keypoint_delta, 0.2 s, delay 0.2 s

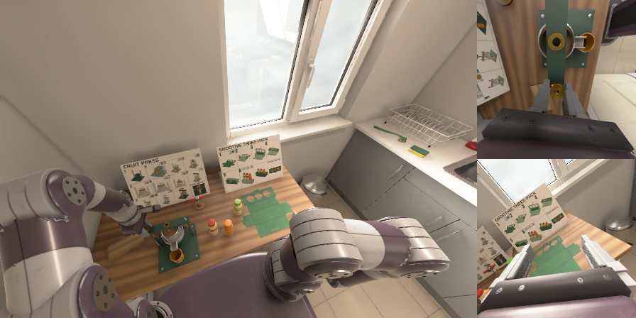R 289 663 308, -8 29 95, 96 29 -1, 94. L -384 675 259, 0 100 1, 15 1 -99, 27. Base. Camera 879, 0 71 71, 100 0 0

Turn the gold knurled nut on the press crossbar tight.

R500500500 L501500500463501516534501483 B500500500
